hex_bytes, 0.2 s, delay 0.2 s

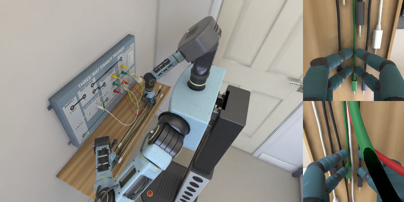R 22 993 896, -2 100 -2, -87 0 49, 14, tips 19 -15 131, 19 15 131, -19 15 131, -19 -18 131. L -187 996 438, 2 100 3, 90 -1 -44, 2, tips 18 10 131, 19 -9 131, -19 -9 131, -19 9 131. Base. Camera 1016, 3 74 68, 100 -5 0

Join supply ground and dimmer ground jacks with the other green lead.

8047EF80A72C8057FEDEB800800800800800800800800800800811802800807812800800800F42800800800800800800800800800800800800800800800
